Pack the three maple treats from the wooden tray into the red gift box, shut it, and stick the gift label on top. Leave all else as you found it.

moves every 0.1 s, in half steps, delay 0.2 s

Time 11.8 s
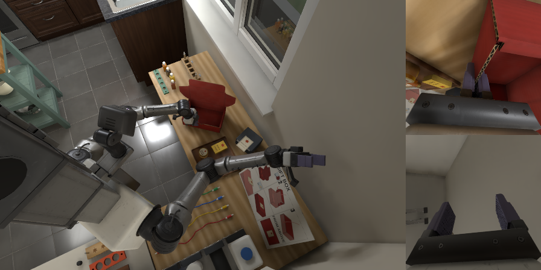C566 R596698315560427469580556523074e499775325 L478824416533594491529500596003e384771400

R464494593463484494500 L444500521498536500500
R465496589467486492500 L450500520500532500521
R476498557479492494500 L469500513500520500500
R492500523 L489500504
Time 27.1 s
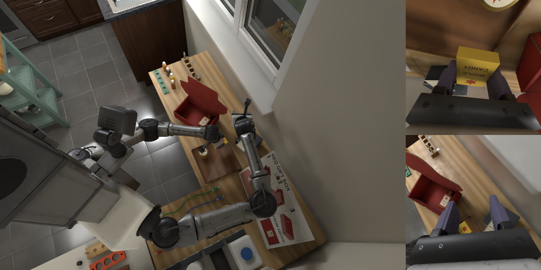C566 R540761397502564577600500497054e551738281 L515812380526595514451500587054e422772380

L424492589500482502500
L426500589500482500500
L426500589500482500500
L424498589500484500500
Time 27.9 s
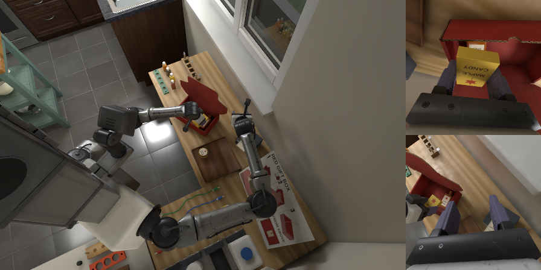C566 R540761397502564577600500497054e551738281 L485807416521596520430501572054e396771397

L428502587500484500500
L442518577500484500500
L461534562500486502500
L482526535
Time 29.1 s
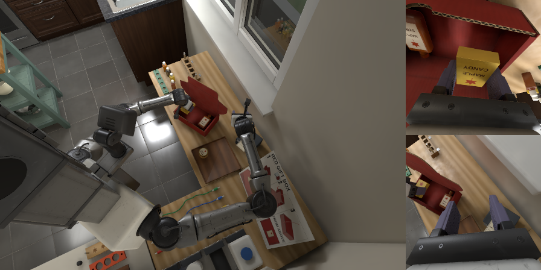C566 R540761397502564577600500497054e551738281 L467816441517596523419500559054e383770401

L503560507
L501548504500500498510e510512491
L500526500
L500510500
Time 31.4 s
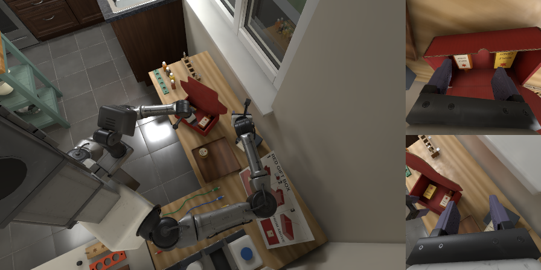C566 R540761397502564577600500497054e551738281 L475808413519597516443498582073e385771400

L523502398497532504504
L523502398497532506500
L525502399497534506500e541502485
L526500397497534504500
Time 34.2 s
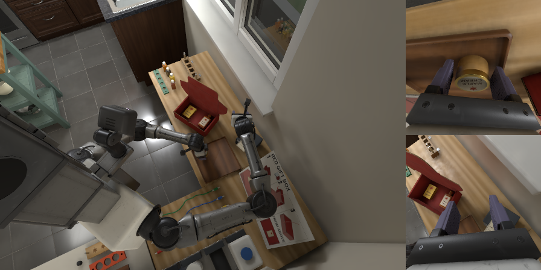C566 R540761397502564577600500497054e551738281 L491830369518598501490500599066e403783386

L500500500500500502460
L500500500500500500490
L500500500500500500490
L498500500500500500490
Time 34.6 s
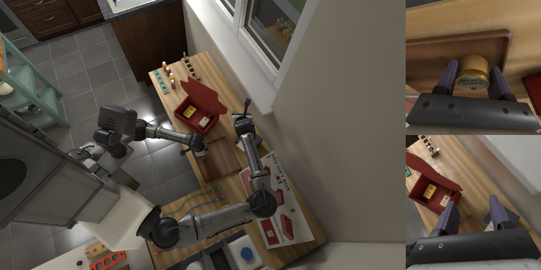C566 R540761397502564577600500497054e551738281 L491830369517599501490500599054e403782385

hold
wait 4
L500466500
L500430500
L501402504502508500500e509454530
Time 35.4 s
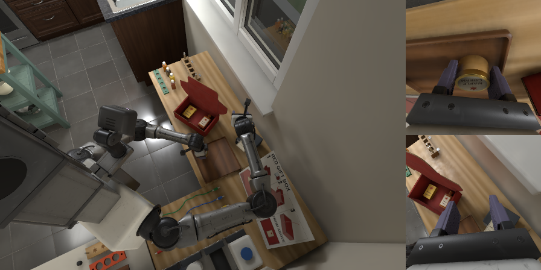C566 R540761397502564577600500497054e551738281 L491830369518598501490500599054e403783386

L500398512500516500500
L495418542500524500500
L487448575500528500500
L481474600500530500500
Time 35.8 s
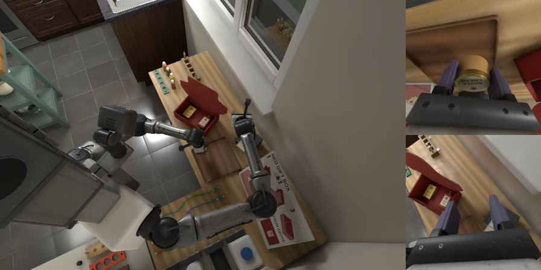C566 R540761397502564577600500497054e551738281 L491813369518598501495500600054e404775391

L480488608500530500500
L479496610500530500500
L481498610500530500500
L479498610500530500500
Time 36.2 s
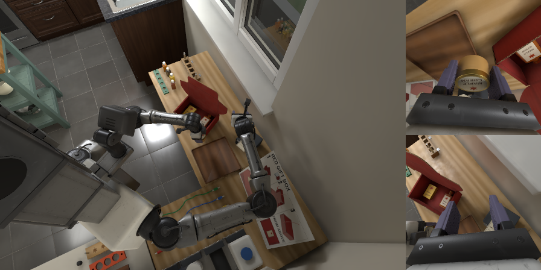C566 R540761397502564577600500497054e551738281 L487806388517599497516500599054e399767398

L479496610500530498500
L480496608502528498500
L480500606502528500500
L485516589500528500500
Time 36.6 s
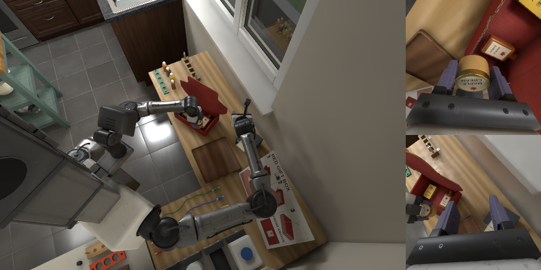C566 R540761397502564577600500497054e551738281 L483805411516598493537501593054e395762401

L488532569500524500500
L494528537502514500500
hold
hold
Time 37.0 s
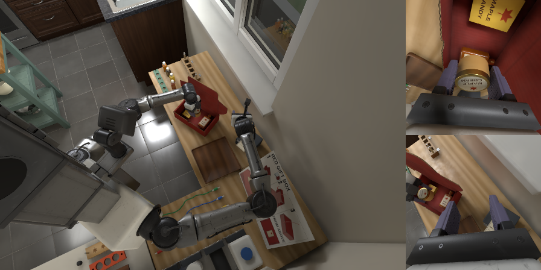C566 R540761397502564577600500497054e551738281 L480809430515598490554501584054e398759402

hold
L498532500
L498564498
L499580496
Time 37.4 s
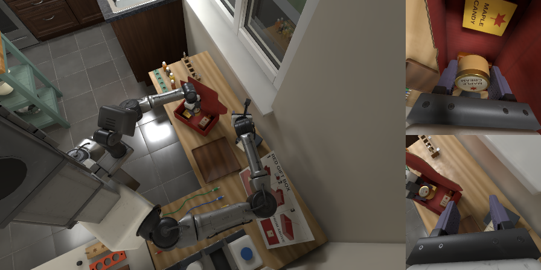C566 R540761397502564577600500497054e551738281 L479810431514599491556500583054e399759401

L501572496
L500558500
L500546502500500500510
L502526500
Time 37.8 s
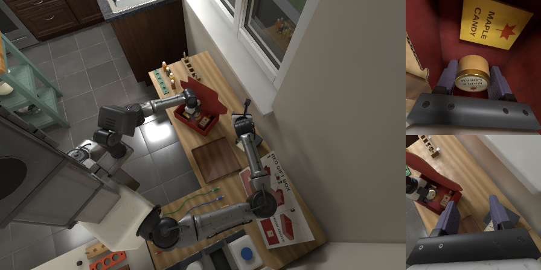C566 R540761397502564577600500497054e551738281 L479824431514599490556500583054e401765398

L500512500
hold
hold
hold
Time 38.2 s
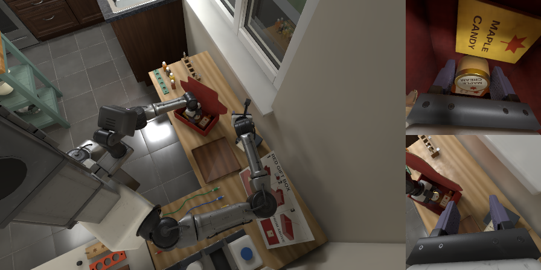C566 R540761397502564577600500497054e551738281 L479831431514599490556500583064e404767395

hold
hold
L500454500e484476520
L500410500
L491386505500496498500
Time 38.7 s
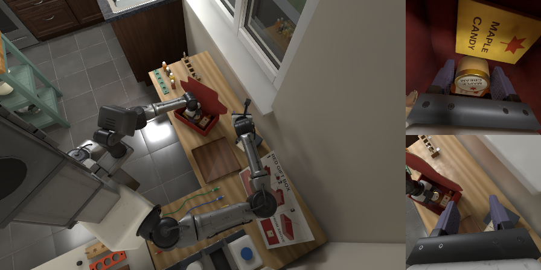C566 R540761397502564577600500497054e551738281 L479831431514599490556500583064e404767395

L475394502499492496497
L447412501499484494500
L420434503497476491500
L404448506496470489497
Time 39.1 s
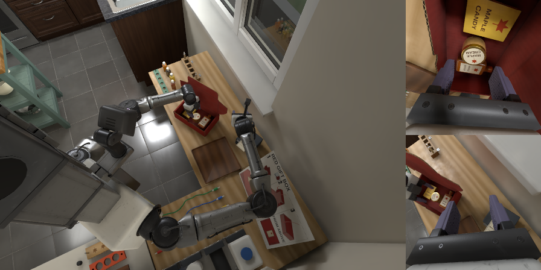C566 R540761397502564577600500497054e551738281 L477811431516598491554499584064e395760402

R496504501 L403450510496468489495
R484520513 L415450524496466487500
R467540527 L430450541496464487500e416482506
R457550535 L451452565496462487500e450474508
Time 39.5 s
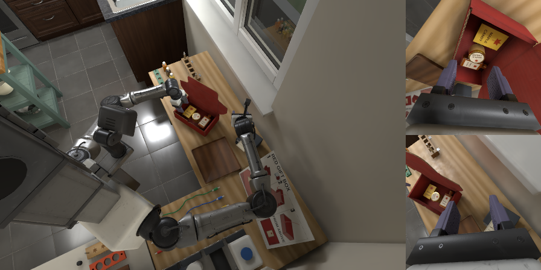C566 R540761397502564577600500497054e551738281 L459798432524597494536497593056e371759408

R456552535 L474452583496464487495e483474507
R460550534500498498500 L496458595496466487500
R460552532 L511460601498468488500
R458550533 L518462607498468489500
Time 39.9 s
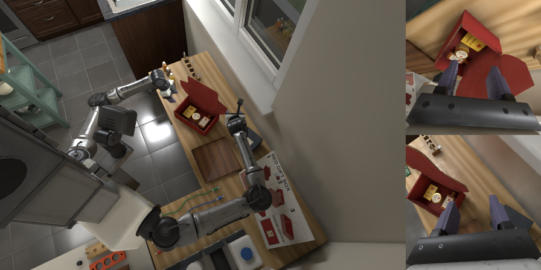C566 R532770403502564577600501497054e548743288 L448788444534594499510497599051e360754409

R460548532 L518466600500470490500
R474528520 L512480563499482494500
R491512507 L504494523500492498497
L502502500502498500497
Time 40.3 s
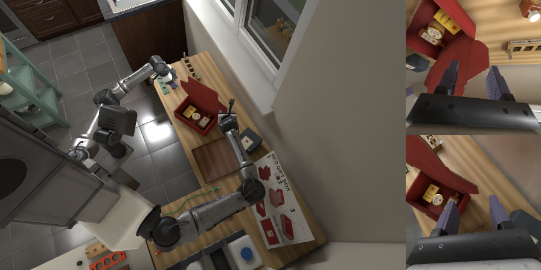C566 R523781410501564577600500498054e543749296 L451780466541591506487500599051e370749411

R500500498 L502502498
hold
hold
hold
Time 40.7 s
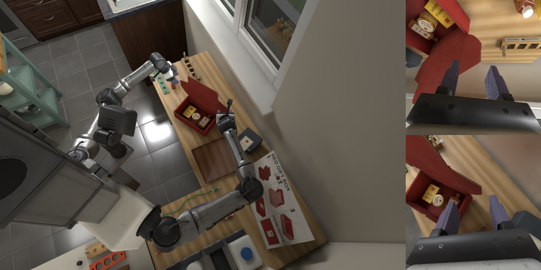C566 R522782411502564577600500498054e542750297 L452779468542590507484499599048e372748411

hold
R501516520 L511522504
R502532539 L523546506500502500500
R500540547 L528556505
R501534543 L524550504
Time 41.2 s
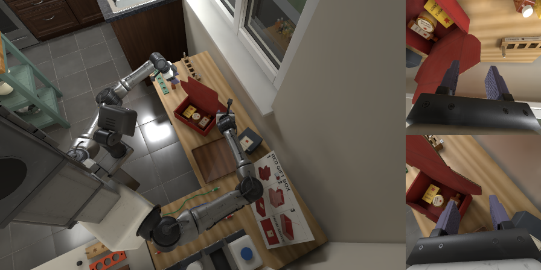C566 R522783412502564577600500498054e542750298 L453780469542590508484499599048e373749411

R499534540 L522548504
R498530534500502500489 L520544501500498500490
R491520517498512500500 L510526490499486504500
R480508499498522500484 L502510478499472506486
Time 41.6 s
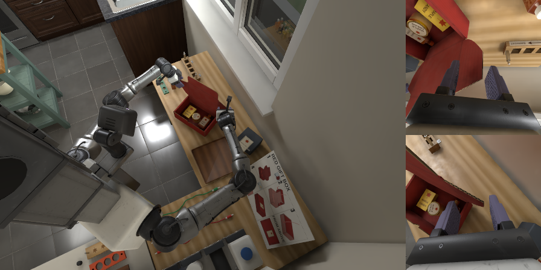C566 R522791422501564577600500498054e535753306 L458791470542590507485499599048e381752409

R477500490498526502500 L494502475499466506500
R477500492498526502484 L496502475497468506491
R472498497498526502500 L507500473495468505500e488500500
R467498501498526502491 L511498471495466505493e496498501
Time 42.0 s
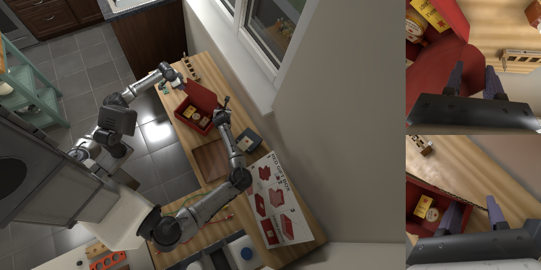C566 R521794423512566575599500485041e533756308 L458795467537592513469499595036e379755408

R469500501498528502500 L509500473495464505500
R471502503498528502492 L508502475495464505493
R473502504498528502500 L510502475495464505500
R475500506496528501494 L514500478495464505497
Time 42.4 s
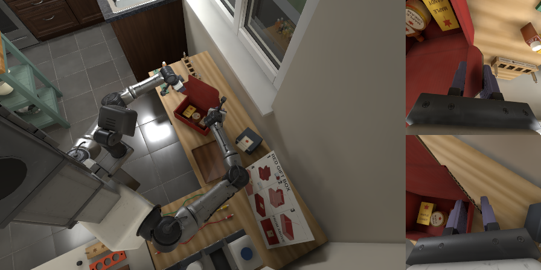C566 R516793422525567570594500466027e529758312 L459795462529594519447499585026e377755409

R479500507496528501500 L516500480495464505500
R480500509496526501500 L515500482495466505500
R485500508498520502500 L512500488495474503500
R489500506498514502500 L510500491495482503483
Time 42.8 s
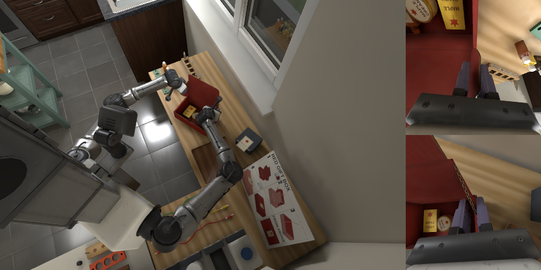C566 R511793423538569562585500448015e523759318 L461795458521595522427500568017e380756408

R493500505500512502500 L505500495496486501500
R495500505500510502500 L504500499498488502500
R495500503500506500500
L502500498500498500500
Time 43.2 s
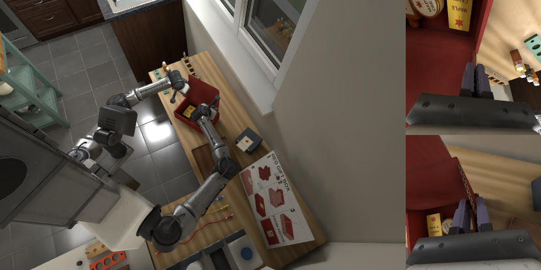C566 R509794424544570556578500438015e518759322 L463795456515596522417500556003e384756407

hold
hold
R490508490511500494500 L495506491510500491500
R479516480523500486500 L489512482523500486500
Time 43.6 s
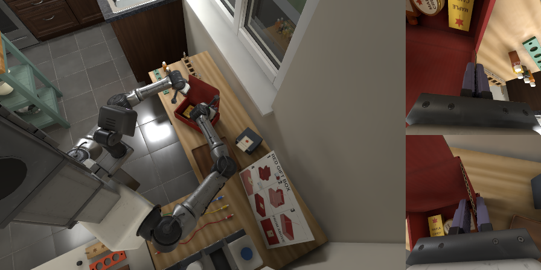C566 R508794424546570555577500436015e517759323 L463795456514596523415500553003e385756407

R472524471528500480500 L484518477528500480500e427528500
R474526471528500480500 L483518479528500480500
R480526474530500481500 L487520482527500482500
R482528475530500481500 L489522484527500482500
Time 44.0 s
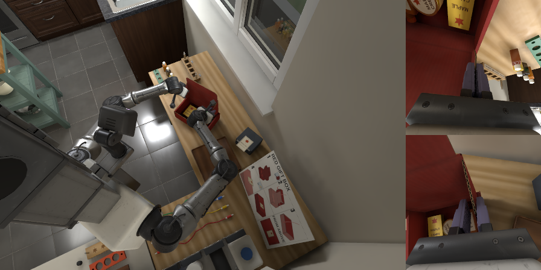C566 R505796421551559563577501436015e518764319 L461797453523591535415500553003e375760407

R484532475530500481500 L489524484528500480500
R486536477528500480500 L489524484528500480500
R485536481528500480500 L489526484528500480500
R487534484528500480500 L490526486525502482500
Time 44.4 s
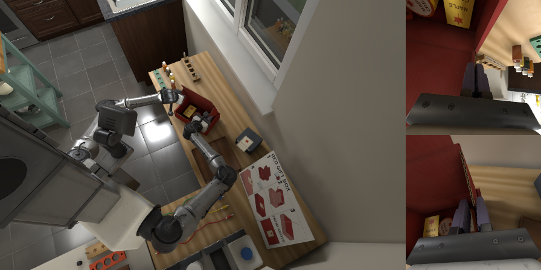C566 R501802415558537573577504436014e518772314 L459801449534578553415501553003e364766405

R490530488525500484500 L494524489523502484500
R495526491521500485486 L495520491518500487500
R501518494518500489500 L497518493514500490500
R505516493514500490500 L497516495512500492500
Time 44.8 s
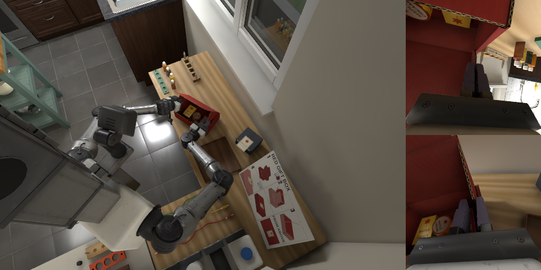C566 R498809412562514577577506437015e514779312 L457806446544560566416502554003e356774401

L498510498507500495500
R502504498502500498500
hold
hold
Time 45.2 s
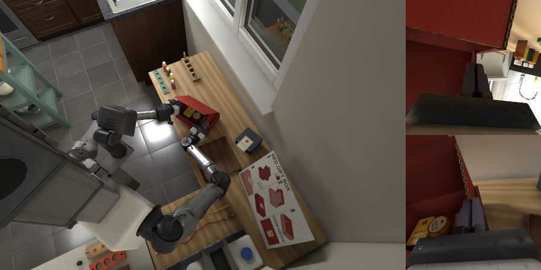C566 R499812411562502578578507438002e512782311 L456808445548552571416503554003e354778398

hold
hold
L500504500502500500510
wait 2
L500504500
hold
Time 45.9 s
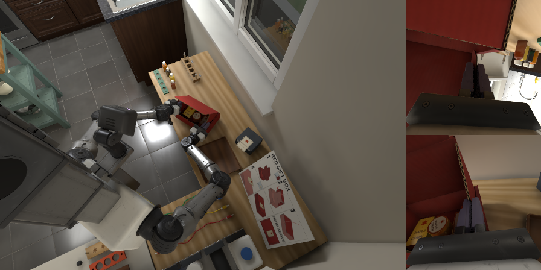C566 R499812411562503578578507438002e512782311 L456808445547552571416502554010e354778398

hold
L486486485500502500500e483488505
L462464463500504502500e452476506
L449448463501508508500e439462510
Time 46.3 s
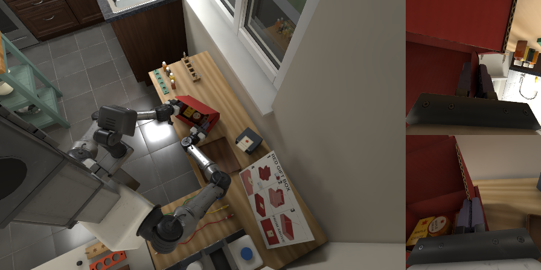C566 R499812411562503578578507438002e512782311 L456809445548551571416502554013e354778397

L456446484499518516500
L468446509500526522500
L472448520500528524500
L474452520500528524500
